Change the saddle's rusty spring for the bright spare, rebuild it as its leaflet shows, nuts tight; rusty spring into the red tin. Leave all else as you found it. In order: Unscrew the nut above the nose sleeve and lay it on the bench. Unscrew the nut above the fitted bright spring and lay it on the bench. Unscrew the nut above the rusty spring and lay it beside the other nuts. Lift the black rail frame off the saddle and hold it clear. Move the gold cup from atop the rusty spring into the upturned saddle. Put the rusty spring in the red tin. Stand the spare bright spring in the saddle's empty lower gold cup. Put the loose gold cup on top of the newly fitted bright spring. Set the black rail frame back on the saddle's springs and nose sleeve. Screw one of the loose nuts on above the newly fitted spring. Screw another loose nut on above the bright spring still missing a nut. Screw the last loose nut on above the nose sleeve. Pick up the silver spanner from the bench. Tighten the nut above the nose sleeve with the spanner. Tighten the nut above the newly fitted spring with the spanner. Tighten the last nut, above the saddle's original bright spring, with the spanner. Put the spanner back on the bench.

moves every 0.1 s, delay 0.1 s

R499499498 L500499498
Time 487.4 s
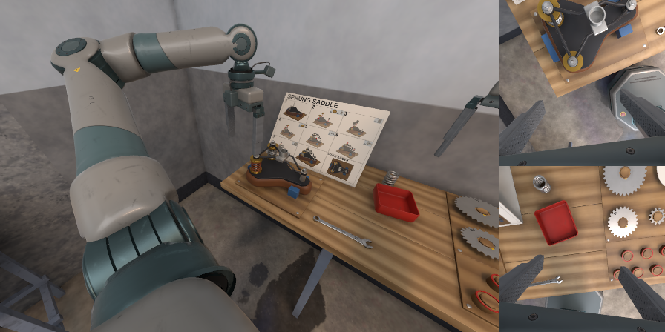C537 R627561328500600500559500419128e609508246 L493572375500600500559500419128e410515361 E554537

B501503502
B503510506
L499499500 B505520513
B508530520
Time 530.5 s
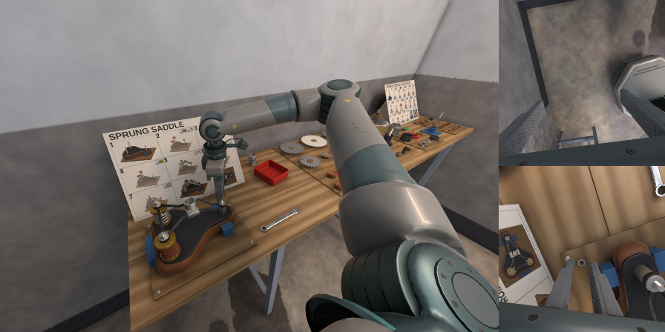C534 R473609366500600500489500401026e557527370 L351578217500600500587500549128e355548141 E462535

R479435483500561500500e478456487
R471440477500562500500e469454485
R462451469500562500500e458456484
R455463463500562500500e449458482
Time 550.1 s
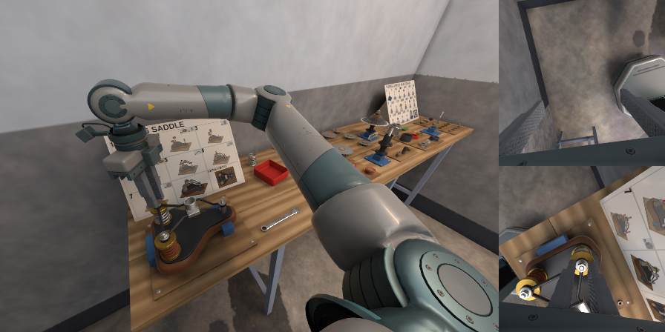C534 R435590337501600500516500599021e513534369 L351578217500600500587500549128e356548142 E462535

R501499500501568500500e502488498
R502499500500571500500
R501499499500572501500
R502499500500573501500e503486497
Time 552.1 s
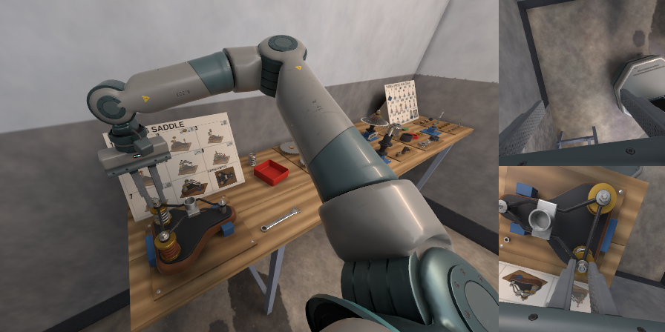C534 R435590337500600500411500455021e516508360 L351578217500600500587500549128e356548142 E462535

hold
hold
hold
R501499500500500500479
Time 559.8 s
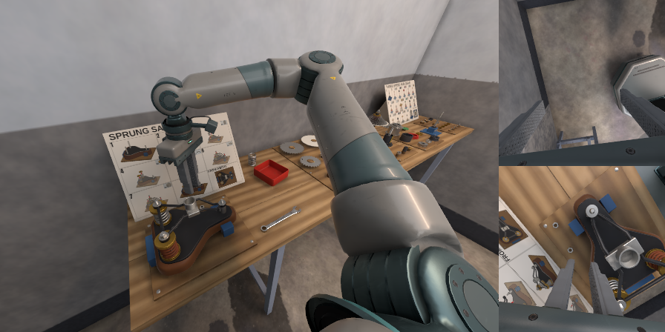C534 R455587348500600501465500406026e538513366 L351578217500600500587500549128e356548142 E462535

R491478435499536500500
R491491431499535500500
R492503432499534500500e465471478
R493512436499533500500
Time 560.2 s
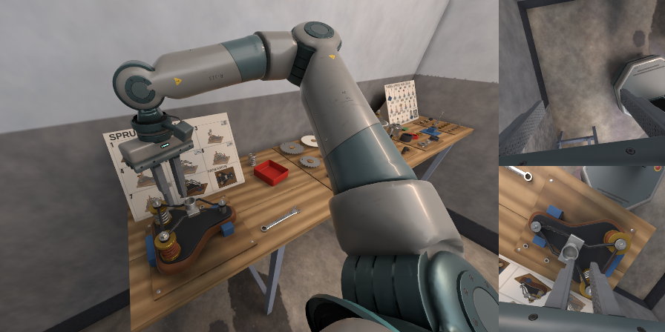C534 R451582326500600501431500428026e529502360 L351578217500600500587500549128e356548142 E462535

R494517450499527500500
R497519465499520500500
R499518481499511500500
R501516492
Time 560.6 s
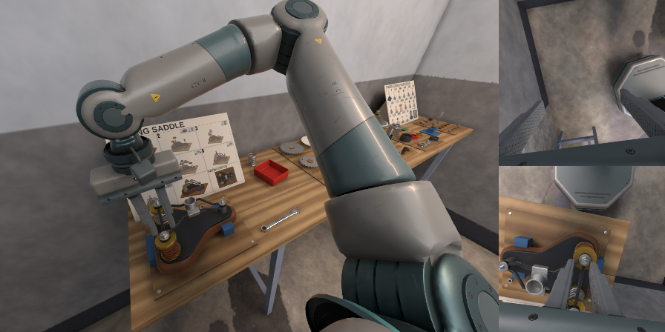C534 R450588312500600500414500449026e520497355 L351578218500600500587500549128e356548142 E462535

R501511498
hold
hold
hold
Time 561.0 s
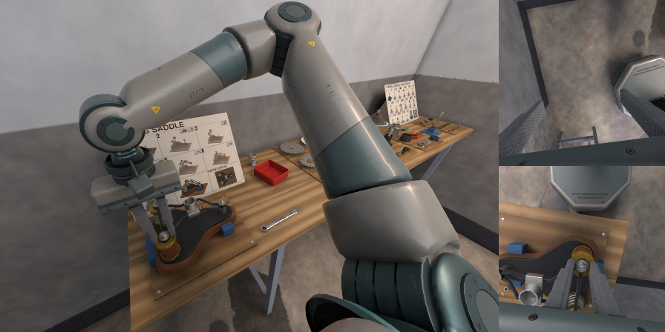C534 R449591312500600500414500450026e518498355 L351578218500600500587500549128e356548142 E462535

hold
R502499499500500500474
hold
hold
hold
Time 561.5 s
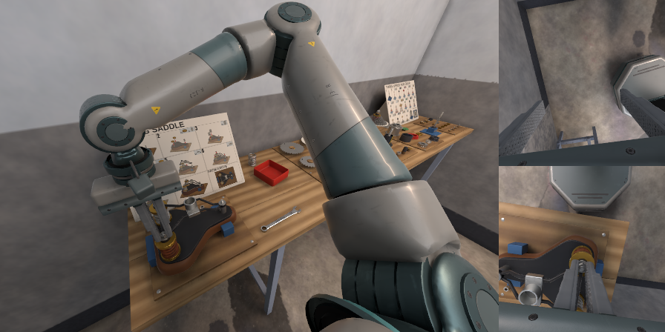C534 R449591312500600500414500450012e518498355 L351578218500600500587500549128e356548142 E462535

R501499499500487501500
R501499499500464500500
R501499499500441500500e497522513
R501499499500428500500
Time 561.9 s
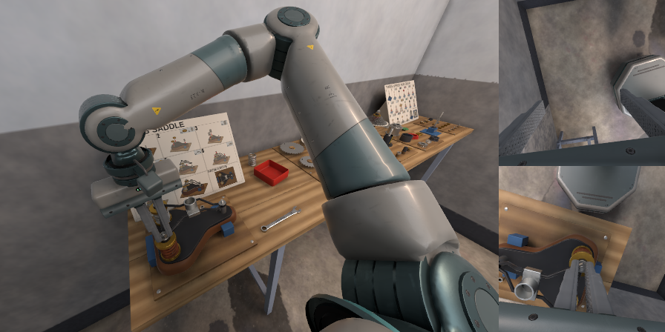C534 R449591312500600500433500426012e518502357 L351578217500600500587500549128e356548142 E462535

R502499499500423500500e496527514
R502499499500422500500
R502499499499422500500e497527513
R502499499499423500500
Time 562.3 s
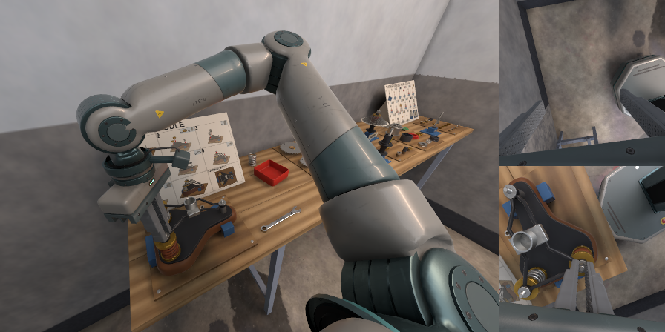C534 R450591311500600500516500401012e517510361 L351578217500600500587500549128e356548142 E462535

R502499499499423500500
R502499499499423500500e495527510
R502499499499423500500
R502499500500423500500
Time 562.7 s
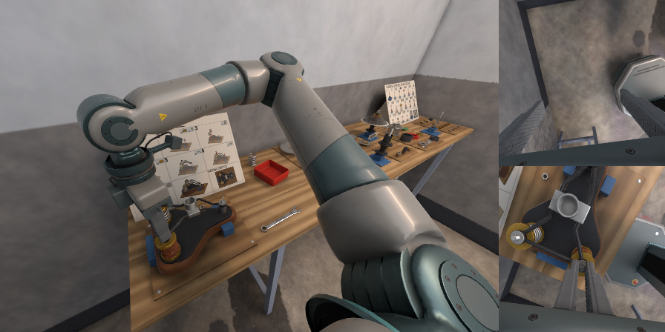C534 R450591311500600500586500450012e516519365 L352578217500600500587500549128e356548142 E462535

R502499500500423500500e494523506
R502499500500423500500
R501499500500423500500
R501499500500423500500e492523504
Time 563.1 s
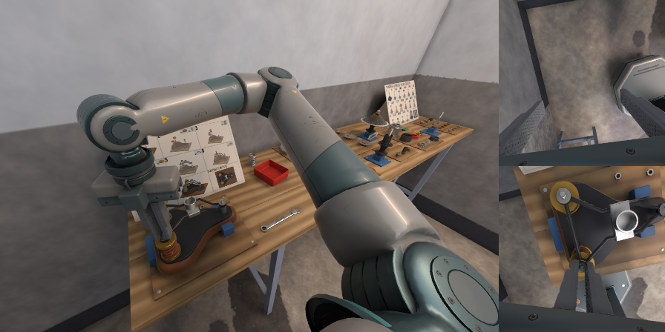C534 R450591311500600500594500535012e514527367 L352578217500600500587500549128e356548142 E462535

R501499500500422500500
R501499500500422500500e493520503
R501499500500423500500
R501499500500425500500
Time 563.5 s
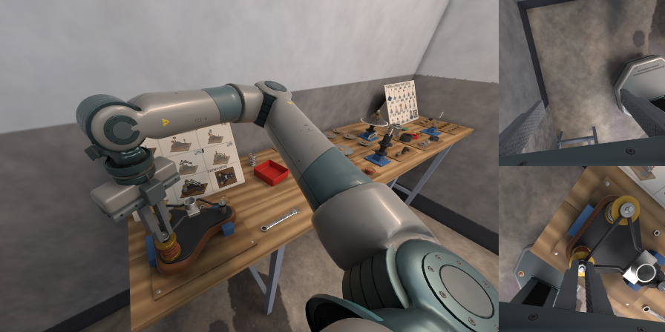C534 R450591311500600500531500595012e512534368 L351578218500600500587500549128e356548142 E462535

R501499500500437500500
R501499499500459500500
hold
hold
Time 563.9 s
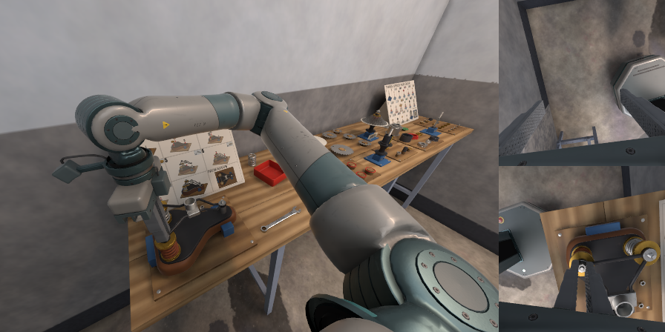C534 R450591311500600500475500597012e510539369 L351578217500600500587500549128e356548142 E462535

hold
hold
R501499499500500500510
R501499499500500500509
hold
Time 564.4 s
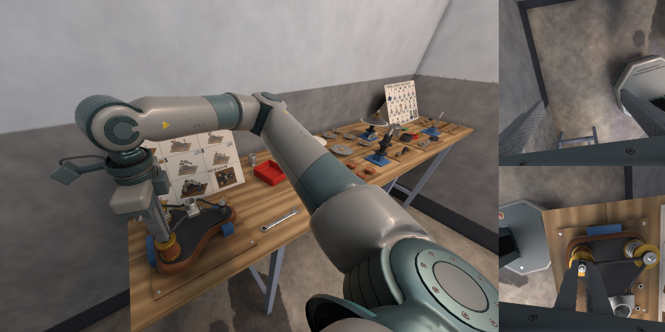C534 R449591311500600500474500597022e510539369 L351578217500600500587500549128e356548141 E462535

hold
R502500500500503500500e502496500
R502500500500522500500
R502499500500545500500
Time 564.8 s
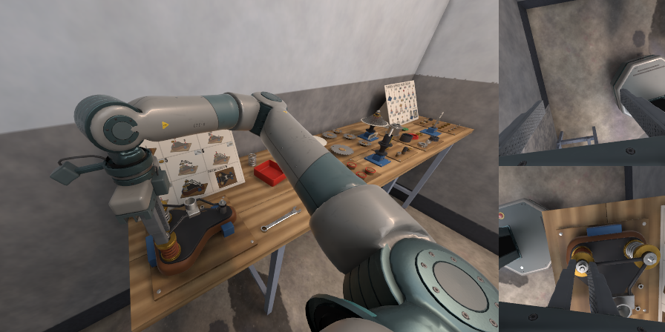C534 R449591311500600500476500597021e510537369 L351578217500600500587500549128e356548142 E462535

R502499500500564500500
R501499500500573500500e506481498
R501499500500575500500
R501499500500576500500
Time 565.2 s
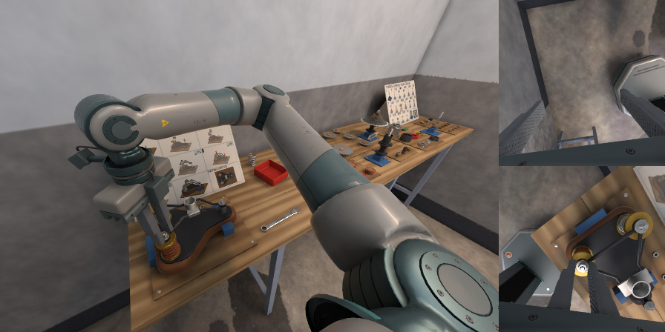C534 R450591311501600500554500584021e512532368 L351578218500600500587500549128e356548142 E462535

R502499500500576500500e506479496
R502499500500576500500
R501499500500576501500
R501499499500576501500e506478494
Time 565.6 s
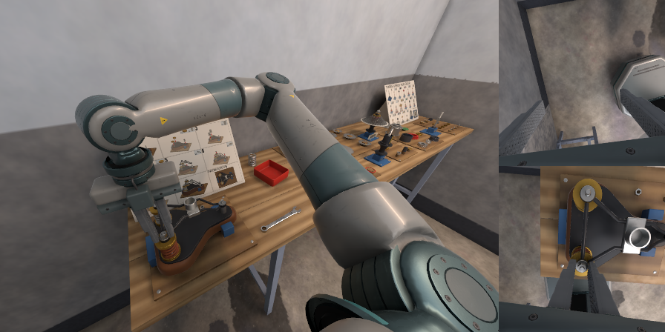C534 R450591311501600500597499523021e514525366 L351578218500600500587500549128e356548142 E462535

R501499500500576501500
R501499500500576500500
R501499500500576500500e504477492
R501499500500575500500
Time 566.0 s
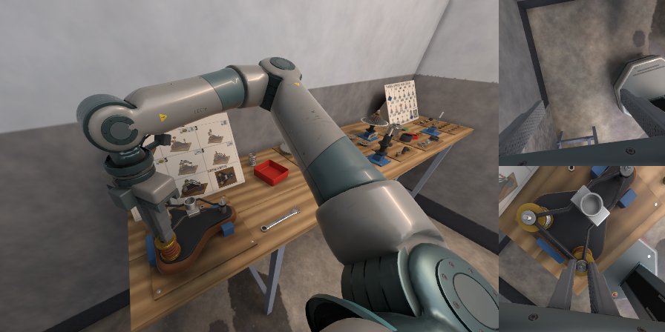C534 R449591312500600500580500440021e516517364 L351578217500600500587500549128e356548142 E462535

R502499500500575500500
R502499499500576501500e504475489
R502499500500576501500
R501499500500576501500
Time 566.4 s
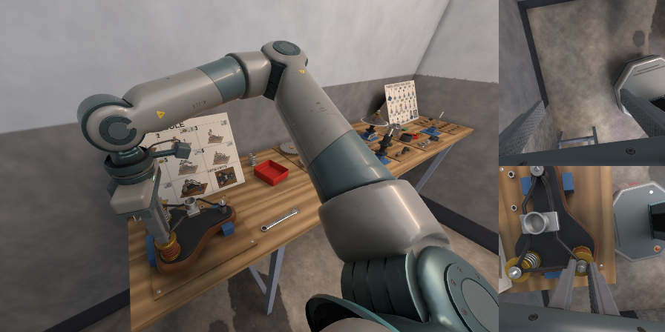C534 R450591311500600500495500400021e517508361 L351578218500600500587500549128e356548142 E462535

R501499500500576500500e502473486
R501499500500576500500
R501499500500576500500
R502499499500575500500e500471480
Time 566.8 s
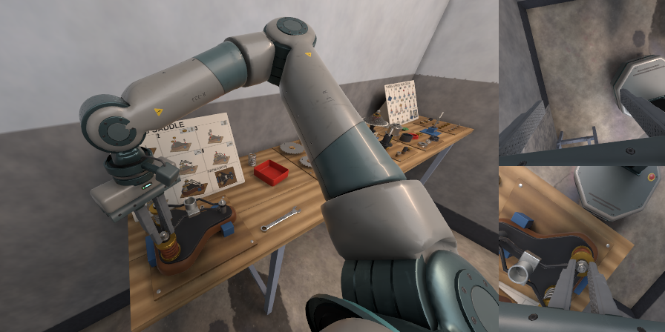C534 R449591311500600500420500440021e518500356 L351578218500600500587500549128e356548142 E462535

R502499500500575500500
R502499500500573500500
R501499500500554500500
R501499500500531500500
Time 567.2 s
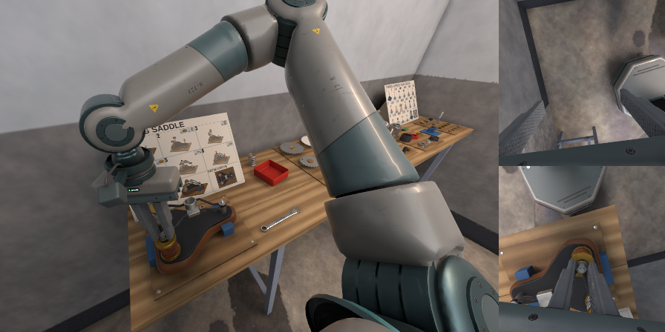C534 R450591312500600500400500510021e519490349 L351578218500600500587500549128e356548142 E462535

hold
hold
hold
hold
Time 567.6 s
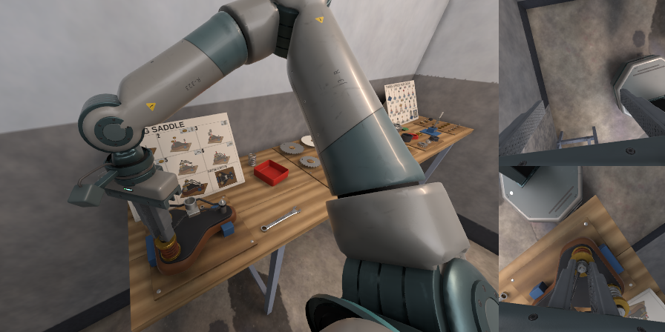C534 R449591312500600500404500527021e518489348 L351578218500600500587500549128e356548142 E462535

R501499500501499500479
hold
hold
R502499500500500500500
R502499500500489500500
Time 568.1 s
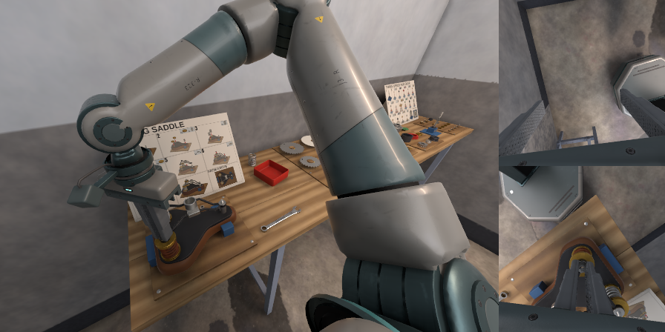C534 R449591312500600500403500526012e518489348 L351578218500600500587500549128e356548142 E462535

R502499500500467500500
R501499500500445500500
R501499500500431500500e499528521
R501499500500427500500
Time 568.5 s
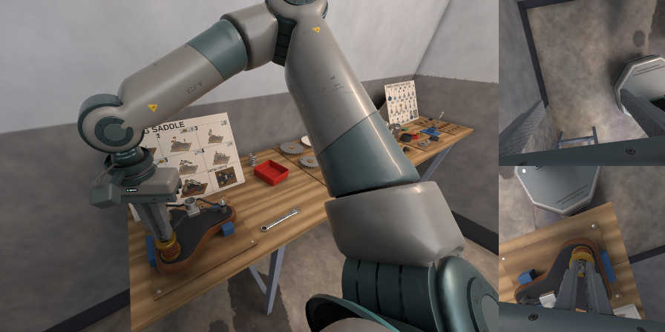C534 R450591311500600500403500477012e518495353 L351578218500600500587500549128e356548142 E462535

R501499500499426500500
R501499500499426500500e497529517
R501499500499425500500
R501499499500425500500
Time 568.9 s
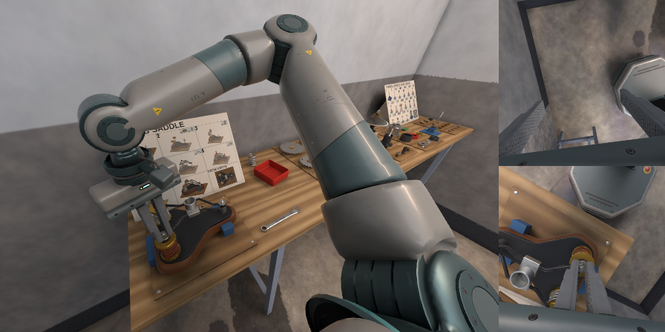C534 R450591312500600500454500411012e518504359 L351578218500600500587500549128e356548142 E462535

R501499499499425500500e497527514
R501499499499425500500
R501499499499425500500
R501499499499425500500e495526510
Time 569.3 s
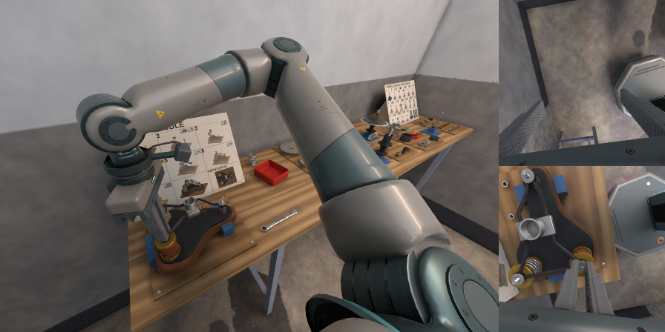C534 R450591311500600500538500407012e516513363 L351578217500600500587500549128e356548142 E462535

R501499499499425500500
R501499499499425500500
R501499499499425500500e494524507
R501499499499426500500
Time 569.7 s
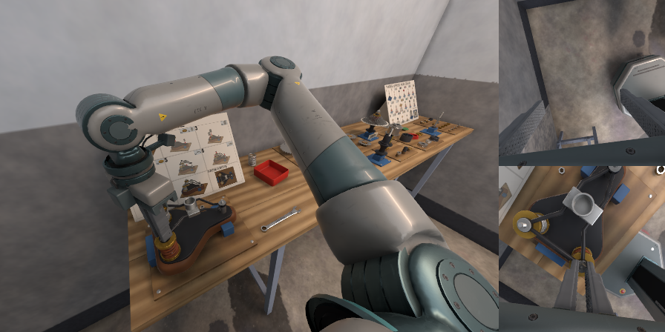C534 R450590312500600500595500468012e515521365 L351578217500600500587500549128e356548142 E462535

R501499499500426500500
R501499499500425500500e494522505
R502499499500425500500
R502499499500425500500
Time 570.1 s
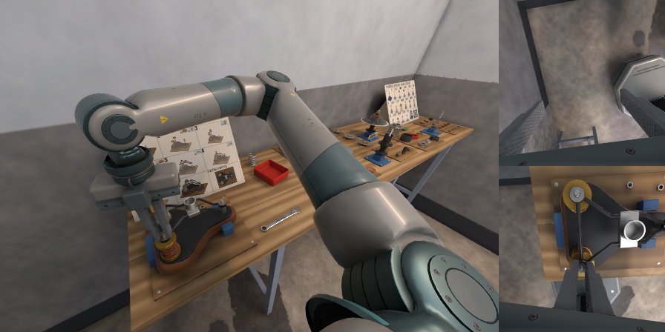C534 R450590312500600500586500551012e513528367 L351578217500600500587500549128e356548142 E462535

R502499499500425500500e494521504
R502499499499425500500
R502499499500425500500
R502499499500436500500e494516501
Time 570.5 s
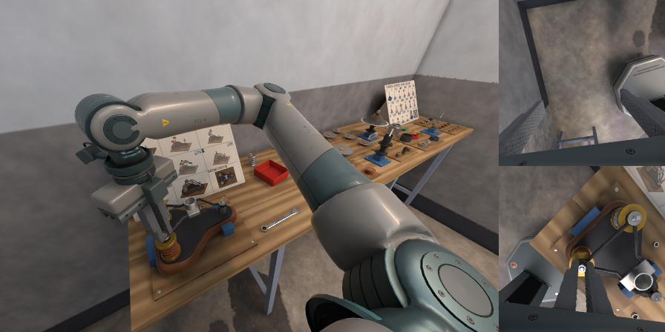C534 R450591311500600500517500598012e511535368 L352578217500600500587500549128e356548141 E462535

R502499499500458500500
hold
hold
hold
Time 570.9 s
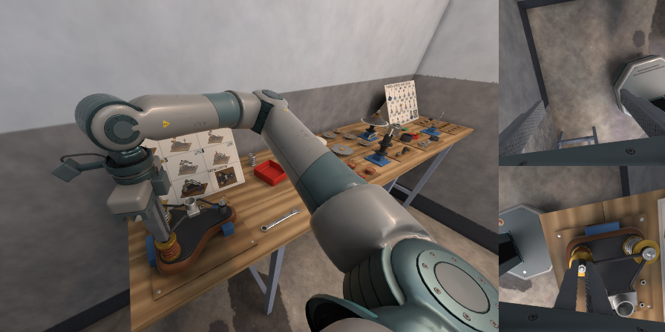C534 R450590311500600500481500598012e511537369 L352578217500600500587500549128e356548141 E462535

hold
R502499499500501500510
R502499499500501500509
hold
R501499500
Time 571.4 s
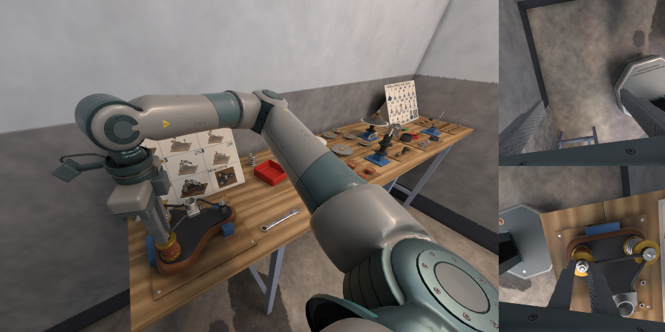C534 R450590311500600500481500598021e510537369 L351578217500600500587500549128e356548142 E462535

R501499501500503500500
R501499500500522500500
R502499500500545500500
R502499500500564500500e504485498
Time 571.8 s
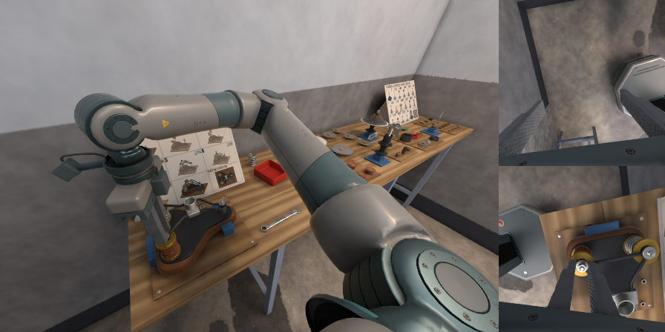C534 R450590311500600500501500600021e511536368 L351578217500600500587500549128e356548142 E462535

R501499500500573500500
R501499500500575500500e506479497
R501499500500576500500
R502499500500576500500e507478496
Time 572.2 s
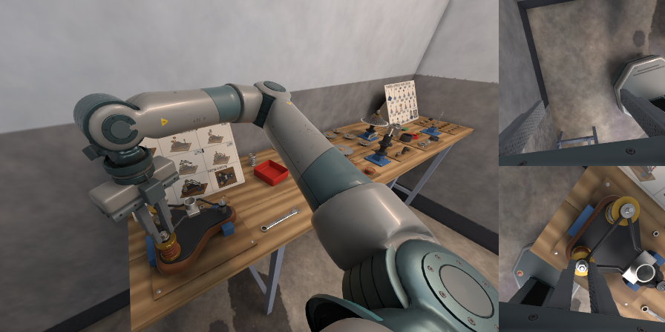C534 R449590312501600500575499566021e512529367 L351578217500600500587500549128e356548142 E462535

R502499499500576501500
R501499500500576501500
R501499500500576501500e506479495
R501499500499576500500
